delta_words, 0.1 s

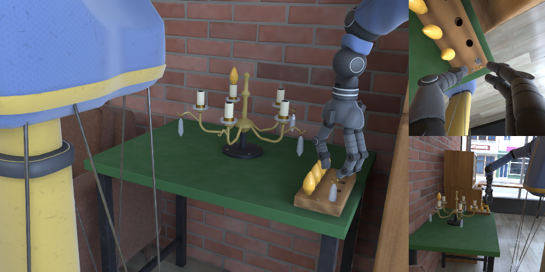R 345 396 970, 0 100 0, 53 0 -85, 38, tips 0 -31 177, 15 29 178, -15 29 178. Base. Camera 520, 1 32 95, 100 -2 0

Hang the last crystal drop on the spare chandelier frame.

R down 14 tipaway 0 close 9t500505500i500495500m500495500 B500500500
